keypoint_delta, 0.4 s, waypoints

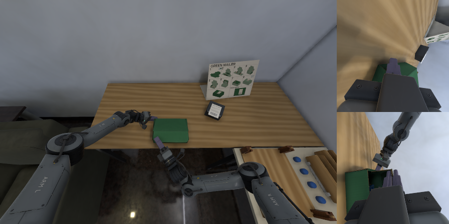R -66 637 217, -56 -3 83, 0 -100 -3, 6. L -96 757 423, 74 62 27, 58 -79 21, 0. Base. Head 0 57. Camera 797, 0 84 54, 100 0 0

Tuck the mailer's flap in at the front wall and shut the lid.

R500532524500430495500444483 L500500499500501500500501500 B500500500 E501500
